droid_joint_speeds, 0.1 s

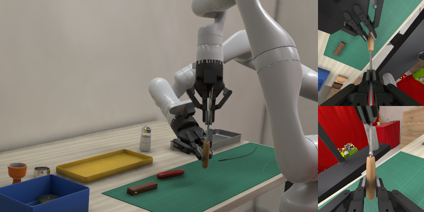R joints 5 67 -31 64 -26 91 111, 419 21 98, -76 51 -40, 63 74 -24, 18. L joints 28 30 -20 75 12 94 15, 391 75 219, -18 24 -95, -89 -46 5, 5. Camera -153 1389 501, 46 -87 -18, -87 -48 7

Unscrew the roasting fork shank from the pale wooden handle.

[0.00, 0.00, 0.00, 0.00, 0.00, 0.00, 0.00, 1.00, -0.59, 0.22, 0.21, -0.15, -0.99, 0.16, -0.62, 1.00]
